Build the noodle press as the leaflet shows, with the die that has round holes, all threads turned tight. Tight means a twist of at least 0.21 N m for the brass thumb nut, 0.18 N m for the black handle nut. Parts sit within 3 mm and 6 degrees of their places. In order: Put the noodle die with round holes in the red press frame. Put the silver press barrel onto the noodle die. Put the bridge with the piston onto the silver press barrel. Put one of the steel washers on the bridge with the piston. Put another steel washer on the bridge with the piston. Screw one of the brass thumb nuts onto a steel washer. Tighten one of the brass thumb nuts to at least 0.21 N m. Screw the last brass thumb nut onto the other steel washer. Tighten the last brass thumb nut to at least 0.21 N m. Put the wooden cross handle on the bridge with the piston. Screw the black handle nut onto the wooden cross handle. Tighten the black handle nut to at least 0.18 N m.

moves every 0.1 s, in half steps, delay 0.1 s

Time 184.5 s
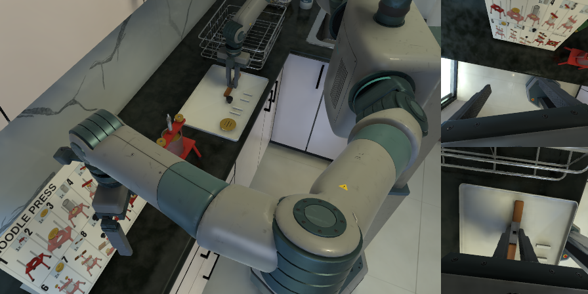C551 R512758551500600500592500461022e568645596 L454669337500600500505500600128e526597292

R501480498
R500456496
R496424483
R494402467
R490390444e484474498
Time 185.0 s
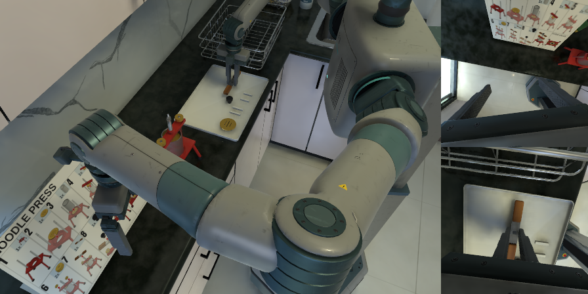C551 R512751550500600500592500461022e570642597 L454669338500600500505500600128e526597292

R483390422e462476493
R477396405e437480486
R475406395500500500500e417484476
R473414388
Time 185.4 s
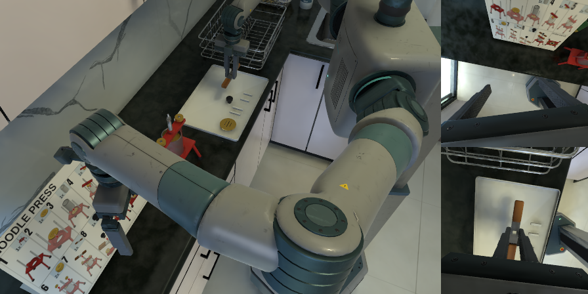C551 R509735540500600500592500461022e566639596 L454669337500600500505500600128e526597292

R474422391500502500500
R481446422
R492470456
hold
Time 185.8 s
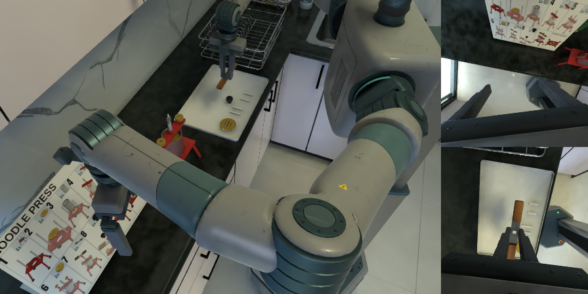C551 R505723522500600500592500461022e551637591 L454669337500600500505500600128e526597292

hold
hold
hold
hold
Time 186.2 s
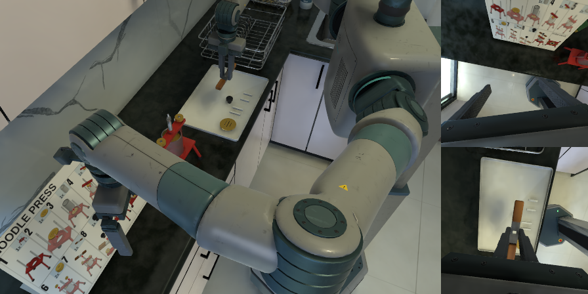C551 R505721521500600500592500461022e550637591 L454669337500600500505500600128e527597292

Re499516497
Re501522498
Re506534500
Re506532500
